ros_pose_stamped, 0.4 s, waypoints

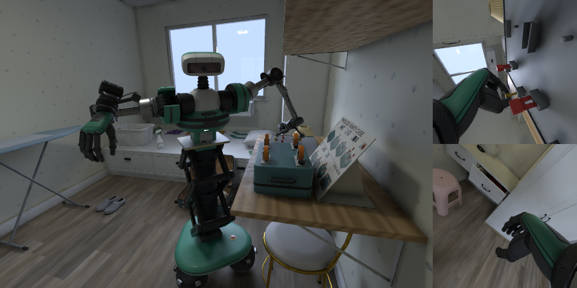R 423 -490 1116, 1 1 -100, 82 -57 0, 42, tips 15 18 125, 21 75 125, 4 76 125, -12 76 122, -28 78 109. L -52 596 920, -66 -48 -58, 59 -81 -1, 2, tips 15 -34 124, 17 -57 126, 6 -44 66, -10 -41 58, -21 -40 53. Base. Camera 1138 -412 1336, -88 38 -30, 41 91 -4
right_pose: {position: {x: 0.4226, y: -0.4899, z: 1.1164}, orientation: {x: -0.886, y: -0.464, z: -0.005, w: 0.002}}
right_gripper: {position: 0.0420}
right_thumb: {thumb_x: 0.0150, thumb_y: 0.0183, thumb_z: 0.1245}
right_index: {index_x: 0.0210, index_y: 0.0748, index_z: 0.1248}
right_middle: {middle_x: 0.0041, middle_y: 0.0758, middle_z: 0.1250}
right_ring: {ring_x: -0.0124, ring_y: 0.0763, ring_z: 0.1218}
right_little: {little_x: -0.0276, little_y: 0.0778, little_z: 0.1091}
left_pose: {position: {x: -0.0518, y: 0.5956, z: 0.9198}, orientation: {x: 0.842, y: 0.280, z: -0.439, w: 0.138}}
left_gripper: {position: 0.0018}
left_thumb: {thumb_x: 0.0154, thumb_y: -0.0335, thumb_z: 0.1240}
left_index: {index_x: 0.0169, index_y: -0.0568, index_z: 0.1256}
left_middle: {middle_x: 0.0062, middle_y: -0.0438, middle_z: 0.0659}
left_ring: {ring_x: -0.0096, ring_y: -0.0408, ring_z: 0.0581}
left_little: {little_x: -0.0212, little_y: -0.0400, little_z: 0.0527}
base: {forward: 0.0000, left: 0.0000, turn_left: 0.000}

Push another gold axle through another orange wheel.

right_gripper: {position: 0.0421}
right_thumb: {thumb_x: 0.0150, thumb_y: 0.0187, thumb_z: 0.1238}
right_index: {index_x: 0.0210, index_y: 0.0750, index_z: 0.1248}
right_middle: {middle_x: 0.0041, middle_y: 0.0759, middle_z: 0.1250}
right_ring: {ring_x: -0.0125, ring_y: 0.0765, ring_z: 0.1217}
right_little: {little_x: -0.0275, little_y: 0.0776, little_z: 0.1091}
left_pose: {position: {x: -0.0517, y: 0.5946, z: 0.9315}, orientation: {x: 0.843, y: 0.280, z: -0.439, w: 0.138}}
left_gripper: {position: 0.0004}
left_thumb: {thumb_x: 0.0166, thumb_y: -0.0469, thumb_z: 0.1194}
left_index: {index_x: 0.0189, index_y: -0.0423, index_z: 0.1199}
left_middle: {middle_x: 0.0062, middle_y: -0.0443, middle_z: 0.0635}
left_ring: {ring_x: -0.0103, ring_y: -0.0437, ring_z: 0.0555}
left_little: {little_x: -0.0217, little_y: -0.0422, little_z: 0.0505}
base: {forward: 0.0001, left: 0.0001, turn_left: 0.000}
